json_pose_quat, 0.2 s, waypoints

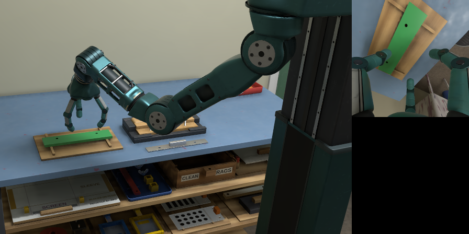R 385 -471 100, 0 -5 -100, 0 100 -5, 85, tips 0 -51 153, 44 25 153, -44 25 152. Base. Camera 736 857 772, -41 -81 -43, -90 42 7
{"arm": {"position": [0.385, -0.471, 0.100], "rotation": [0.000, 0.001, -1.000, 0.027], "gripper": 0.085, "thumb": [0.000, -0.051, 0.153], "index": [0.044, 0.025, 0.153], "middle": [-0.044, 0.025, 0.152]}, "base": [0.000, 0.000, 0.000]}

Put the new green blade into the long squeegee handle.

{"arm": {"position": [0.387, -0.477, 0.090]}}
